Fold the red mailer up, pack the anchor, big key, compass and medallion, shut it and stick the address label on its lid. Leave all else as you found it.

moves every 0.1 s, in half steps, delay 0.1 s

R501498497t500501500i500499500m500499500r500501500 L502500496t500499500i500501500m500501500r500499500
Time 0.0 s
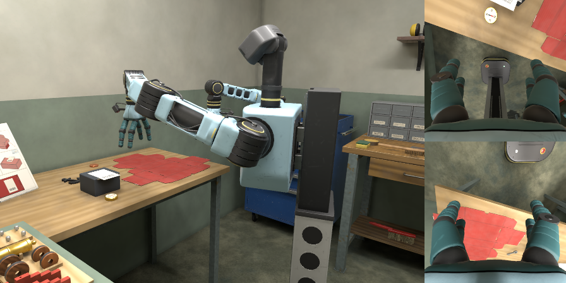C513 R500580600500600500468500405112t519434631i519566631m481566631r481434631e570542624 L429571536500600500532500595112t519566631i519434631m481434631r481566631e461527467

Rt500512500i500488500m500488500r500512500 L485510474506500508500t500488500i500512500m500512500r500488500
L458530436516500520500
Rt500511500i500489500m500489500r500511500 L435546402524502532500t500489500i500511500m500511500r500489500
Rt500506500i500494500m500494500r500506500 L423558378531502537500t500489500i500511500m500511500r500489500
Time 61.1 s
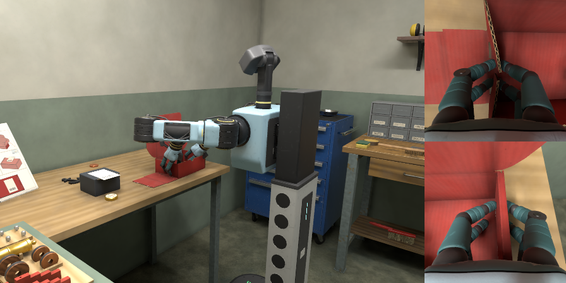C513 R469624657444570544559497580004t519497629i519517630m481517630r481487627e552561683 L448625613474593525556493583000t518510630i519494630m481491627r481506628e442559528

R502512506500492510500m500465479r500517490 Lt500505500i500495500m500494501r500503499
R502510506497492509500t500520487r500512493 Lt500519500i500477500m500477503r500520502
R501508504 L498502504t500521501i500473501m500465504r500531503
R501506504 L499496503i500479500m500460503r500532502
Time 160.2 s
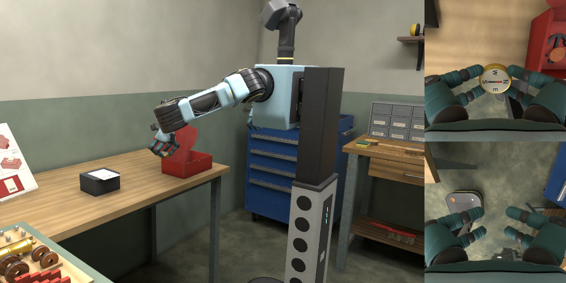C513 R560590695500600500559500580028t519478609i519522609m481522609r481478609e632520675 L447600588484598511559500581031t519524610i519476610m481477609r481523608e466543506

L581488639506500505500
L579494642506500505500
L576498642506500505500
L576500642506500505500
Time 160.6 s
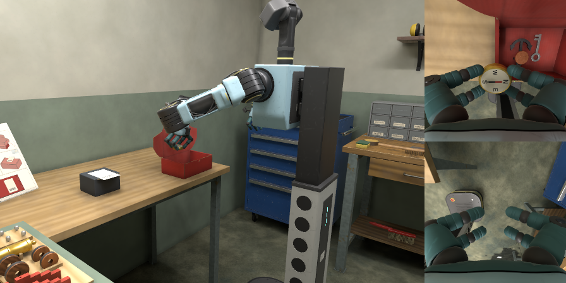C513 R560590695500600500559500580028t519478609i519522609m481522609r481478609e632520675 L460597610482597513558500581031t519524610i519476610m481477609r481523608e466547526

L576500642507500507500
L563500619
L542500575
hold
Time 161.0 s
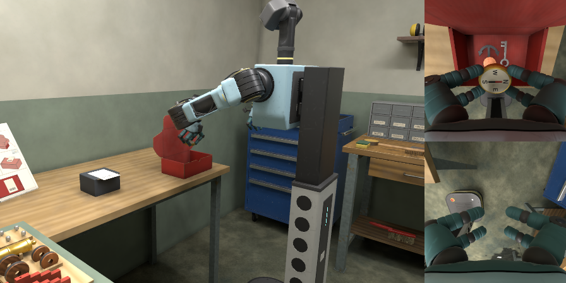C513 R560590695500600500559500580028t519478609i519522609m481522609r481478609e632520675 L472597632479597515558500581031t519524610i519476610m481477609r481523608e473548548

hold
hold
hold
hold
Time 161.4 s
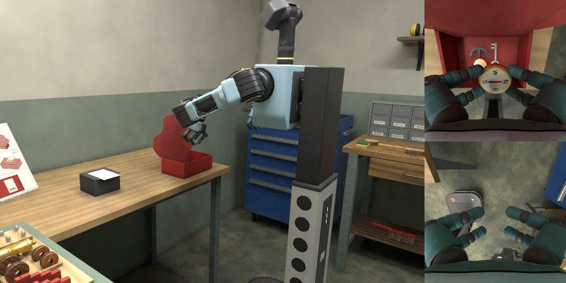C513 R560590695500600500559500580028t519478609i519522609m481522609r481478609e632520675 L474597637478596516558500581031t519524610i519476610m481477609r481523608e475547552

hold
hold
L499498496i500508496m500507497r500493498
hold
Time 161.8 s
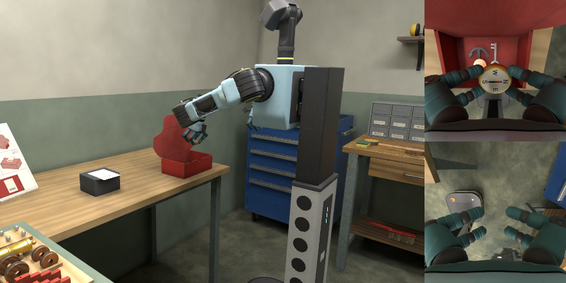C513 R560590695500600500559500580028t519478609i519522609m481522609r481478609e632520675 L475597637478596516558500581031t519524610i519476610m481477609r481523608e475547552

hold
hold
L501536497
L499572496
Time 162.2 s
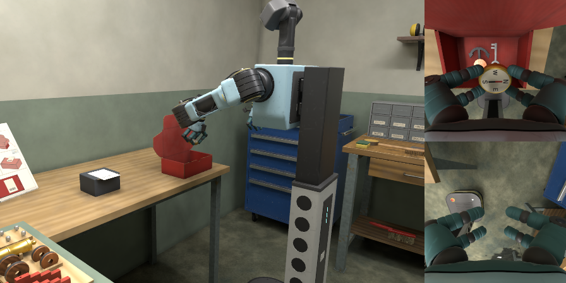C513 R560590695500600500559500580028t519478609i519522609m481522609r481478609e632520675 L474597637478596516558500581031t519524610i519476610m481477609r481523609e475547552

L501598494498500497500
L501602494495500493500
L503596493492500488500
L504588492490500485500
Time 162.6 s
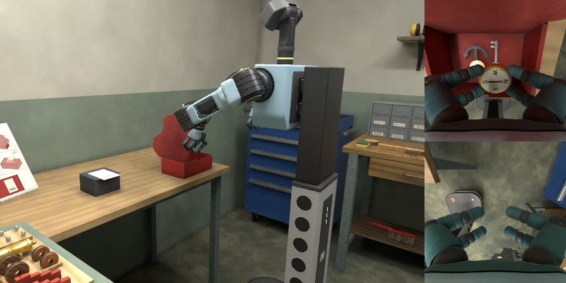C513 R560590695500600500559500580028t519478609i519522609m481522609r481478609e632520675 L474610637479597515558500581031t519524610i519476610m481477609r481523609e477551552

L504574492490500485500
L504566492491500487500
L502556496
L502548496
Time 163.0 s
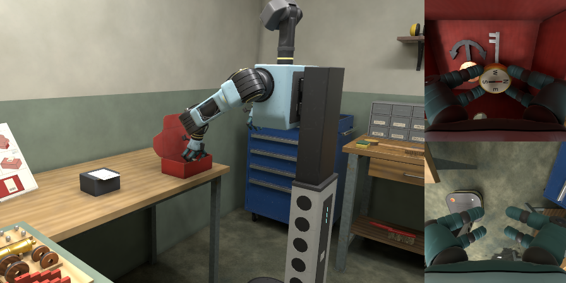C513 R560590695500600500559500580028t519478609i519522609m481522609r481478609e632520675 L475623636487599509558500581031t519524610i519476610m481477609r481523609e482555555

L501532497
hold
hold
hold
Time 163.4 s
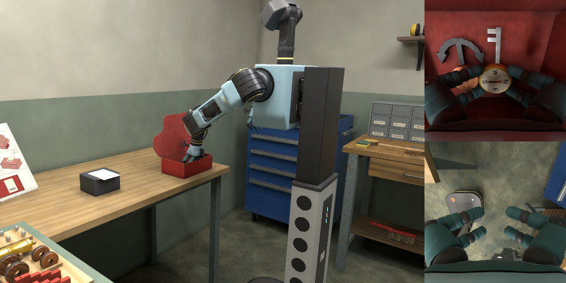C513 R560590695500600500559500580028t519478609i519522609m481522609r481478609e632520675 L475630636489599508558500581031t519524610i519476610m481477609r481523609e484556557

Lr500493496
hold
Lt500498499i500504498m500503499r500496498
Lt500501500i500501500m500500501r500500501
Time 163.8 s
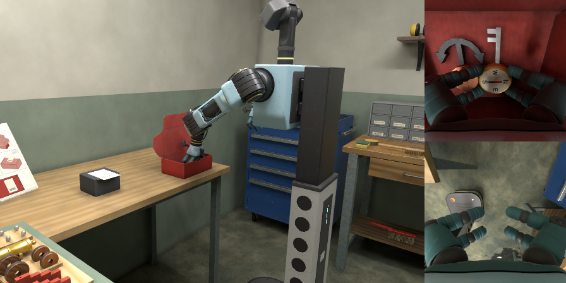C513 R560590695500600500559500580028t519478609i519522609m481522609r481478609e632520675 L475630636489599508558500581031t519524610i519476610m481477608r481523609e484556557

Lt500502501i500498501m500498501r500502501
Lt500503502i500497502m500498502r500503502
Li500497502m500497503r500503503
Lm500497503r500503502
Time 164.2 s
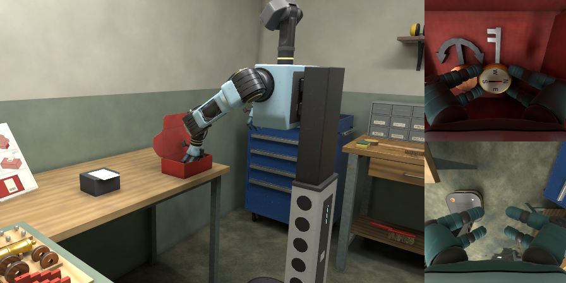C513 R560590695500600500559500580028t519478609i519522609m481522609r481478609e632520675 L475630636489599508558500581036t519526611i519475611m481475609r481525610e484556557

R484496484501500502500 L499494496i500498501m500497503
R454492461502500503500 L499480496m500497502
R424488439503500505500 L501454497m500499501r500500499
R405486425503498505500 L501426497r500499500
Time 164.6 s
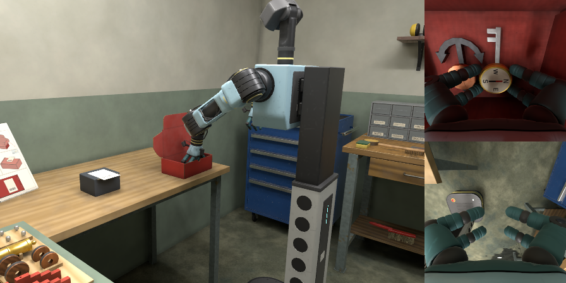C513 R556590692499600500559500580028t519478609i519522609m481522609r481478609e629519677 L475628636489599508558500581039t519528612i519473612m481472612r481527612e483555556

R398486419505498507500 L498404494t500497499i500504498m500504498r500496498e474478487
R397486418505498507500 L495388486t500495498i500508497m500508497r500493498
R397486418505500507500 L492386467t500500499i500500499m500500499r500501500
R397486418505500507500e394492522 L481390438t500502500i500497501m500498500
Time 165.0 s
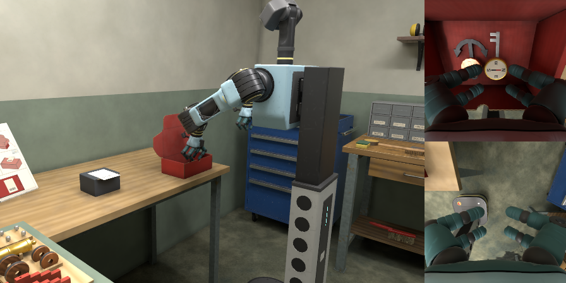C513 R542588682497600503559499581028t519478609i519522609m481522609r481478609e619519681 L475616635488599509558500581033t519525611i519476611m481475611r481524610e480553554

R397484418503500508500e389492516 L469400410
R397484418503498508500e388490510 L462412388i500498501
R397486418503498508500 L458420376
R397486418505498507500 L457424371
